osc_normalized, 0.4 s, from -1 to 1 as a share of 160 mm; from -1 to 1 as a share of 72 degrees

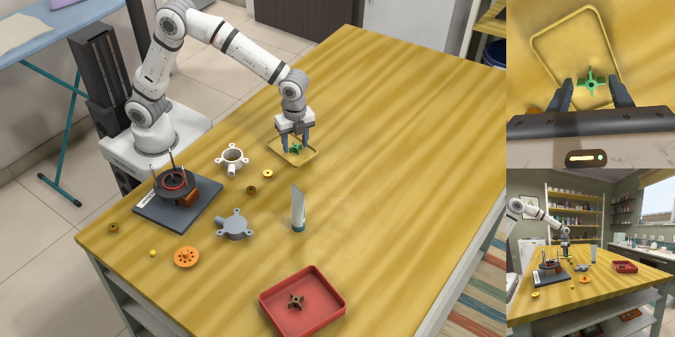R 574 151 30, 0 0 -100, 52 86 0, 53. Camera 1236 -738 1025, -49 52 -70, 77 63 -7

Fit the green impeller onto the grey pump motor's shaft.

[0.001, 0.000, -0.003, 0.000, 0.000, 0.000, 0.43]
